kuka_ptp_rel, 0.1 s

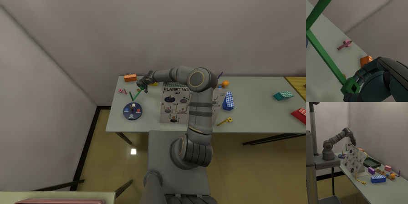R joints 12 53 48 95 -61 17 1, 532 259 107, 18 -10 -98, 47 88 -1, 25, tips 13 20 104, 17 58 105, 3 58 105. Torso joints 576. Base. Camera 8 161 752, 52 1 -86, 2 -100 0

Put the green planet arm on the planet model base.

PTP_REL {A1 2.36, A2 2.81, A3 4.16, A4 -0.42, A5 1.44, A6 3.09, A7 -7.01}
GRIP(10.8)
